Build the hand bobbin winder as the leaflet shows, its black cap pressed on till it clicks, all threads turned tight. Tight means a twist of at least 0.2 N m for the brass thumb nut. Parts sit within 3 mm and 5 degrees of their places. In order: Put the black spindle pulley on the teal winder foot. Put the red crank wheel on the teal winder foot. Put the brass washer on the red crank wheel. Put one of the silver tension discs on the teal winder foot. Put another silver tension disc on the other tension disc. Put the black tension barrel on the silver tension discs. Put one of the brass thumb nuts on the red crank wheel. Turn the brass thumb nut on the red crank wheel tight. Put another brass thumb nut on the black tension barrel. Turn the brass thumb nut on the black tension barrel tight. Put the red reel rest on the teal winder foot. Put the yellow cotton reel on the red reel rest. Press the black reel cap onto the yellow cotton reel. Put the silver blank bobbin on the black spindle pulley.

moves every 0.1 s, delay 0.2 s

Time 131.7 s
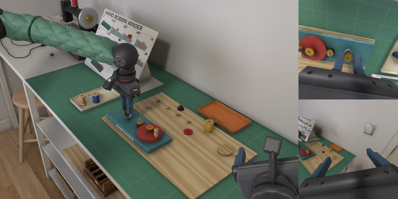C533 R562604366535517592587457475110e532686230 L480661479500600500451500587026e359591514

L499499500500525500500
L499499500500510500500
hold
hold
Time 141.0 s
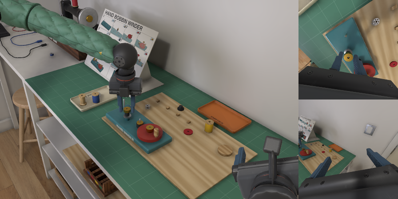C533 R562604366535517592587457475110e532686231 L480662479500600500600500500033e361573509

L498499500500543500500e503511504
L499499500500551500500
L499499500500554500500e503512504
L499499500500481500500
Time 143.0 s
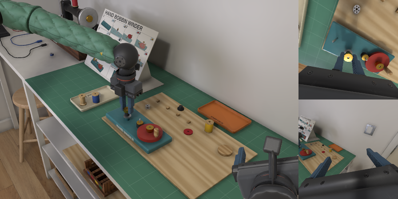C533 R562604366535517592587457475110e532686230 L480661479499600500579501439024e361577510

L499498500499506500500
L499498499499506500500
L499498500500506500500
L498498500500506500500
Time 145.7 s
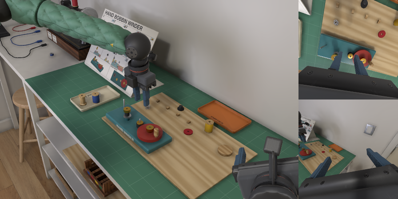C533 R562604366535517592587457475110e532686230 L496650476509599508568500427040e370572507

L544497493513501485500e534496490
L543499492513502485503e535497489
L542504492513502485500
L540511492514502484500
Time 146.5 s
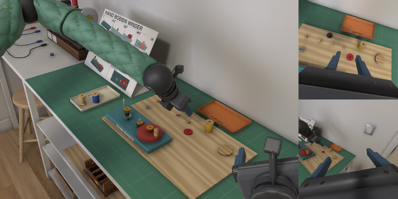C533 R562604366535517592587457475110e532686231 L533656469547578541565500424047e397570499

L505525499504501494500e516522500
L503517498
L501508499501500499500
hold
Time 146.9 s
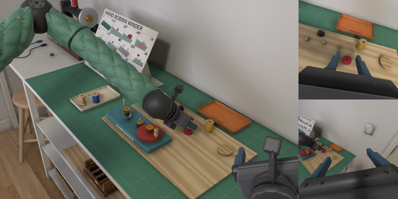C533 R562604366535517592587457475110e532686231 L537669468556569546564500423047e405579499

hold
hold
L499504501
L500509501
L500510501
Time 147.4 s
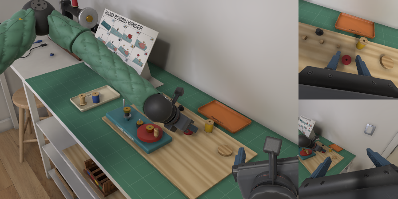C533 R562604366535517592587457475110e532686231 L537670468556569547564500424047e406580499

L500507501
L499504500
hold
L498500500
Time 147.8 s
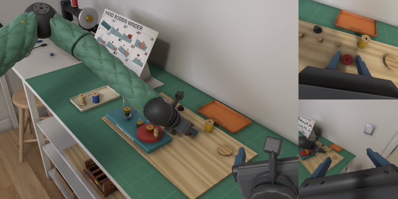C533 R562604366535517592587457475110e532686231 L538675469556569547565500424047e407583499

L498500500500500500475
hold
L499500500
hold
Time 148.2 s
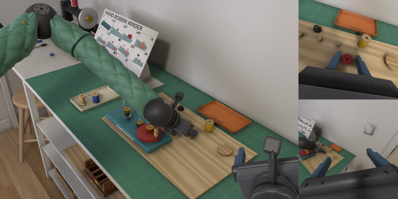C533 R562604366535517592587457475110e532686231 L538675468556568547564500424047e407584499

hold
hold
L493489503e497496500
L486478506500501500500e487487502
L477465509500502499500e473481506
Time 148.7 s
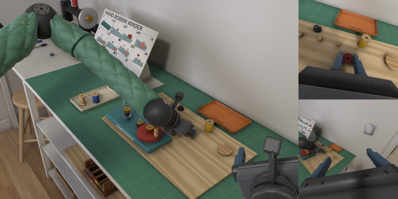C533 R562604366535517592587457475110e532686231 L538675468556568547564500424031e407584499

L470459512500503499500e463479508
L463461515500503500500e456481509
L458467518500503501500e451485510
L454477519499503501500e446491511
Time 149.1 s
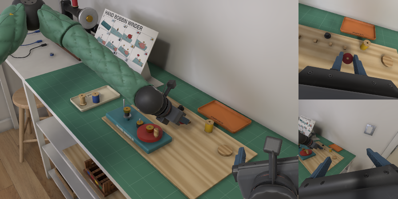C533 R562604366535517592587457475110e532686231 L530663472557568546563500422031e395576502

L451484520499504500500e443497510
L449492521500504500500e442504510
L449497521500503500500e443507508
L450501521500503500500e444510506
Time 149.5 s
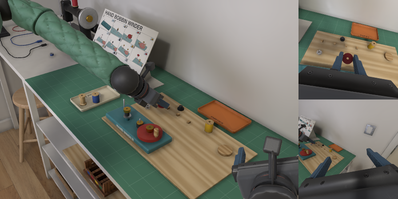C533 R562604366535517592587457475110e532686231 L511653480559568542558500419031e371570507

L452502520500503500500e444514504
L457503518500502500500e453513501
L465504514500501500500e461519502
L475503510500501501500e470525504
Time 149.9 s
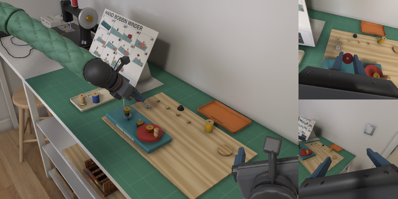C533 R562604366535517592587457475110e532686231 L490653489562568540554500416031e344574510

L482502508
L490501504
L496499501
hold
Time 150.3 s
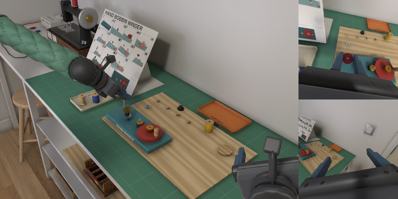C533 R562604366535517592587457475110e532686230 L479654494562569539553500415031e330582510

hold
hold
hold
hold
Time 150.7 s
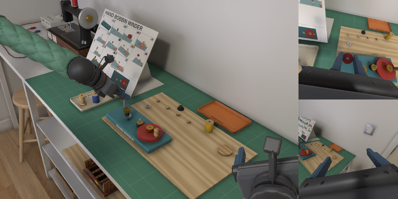C533 R562604366535517592587457475110e532686231 L478654495561569539553500415031e328582510

L498499499
L497499499
L497500499500501499500
L498502499
L498504500
L499505500
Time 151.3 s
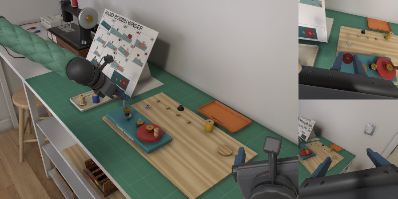C533 R562604366535517592587457475110e532686231 L478655494562568538553500415031e328583510

L499505500
L499504500
L499502500
L499501500
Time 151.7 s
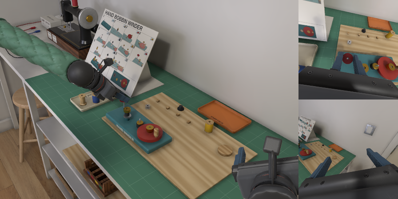C533 R562604366535517592587457475110e532686230 L478657494562568538552500415031e328585511

hold
hold
hold
L498508500
L498517500e508508503
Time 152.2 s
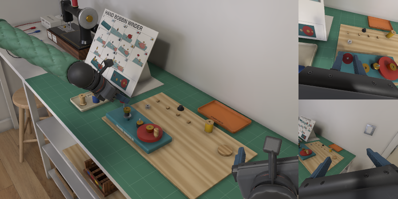C533 R562604366535517592587457475110e532686231 L478658494562568538552500415031e328585511

L499522500e509510504
L499519500e510509503
L498516499
L499510499500499500515
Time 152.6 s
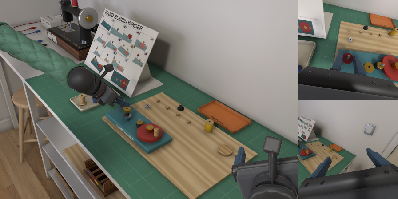C533 R562604366535517592587457475110e532686230 L478664494562568538552500415031e329588512

L499504499
hold
hold
hold
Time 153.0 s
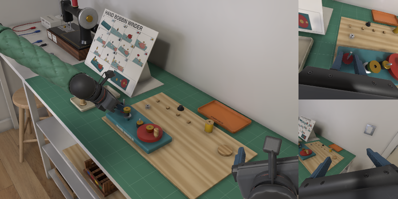C533 R562604366535517592587457475110e532686230 L478669494562568539553500415042e331590512

hold
L499487500
L501475500e502486497
L511466496
L524467492
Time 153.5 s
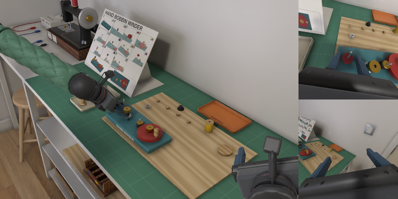C533 R562604367535517592587457475110e532686230 L477668494562568539553500415046e331590512

L538478488e545483501
L547492486e559488501
L551499484501501499500e562493500
L551498484501502498500e560497498
